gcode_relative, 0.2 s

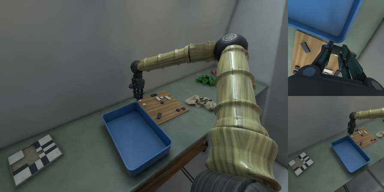R 755 -440 149, 1 0 -100, 100 4 1, 25. Base. Camera 122 -55 706, 66 -45 -60, -57 -82 0

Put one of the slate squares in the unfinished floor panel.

G91 G1 X0.9 Y49.6 Z0.0 A0.0 B0.0 C0.8 S19.6
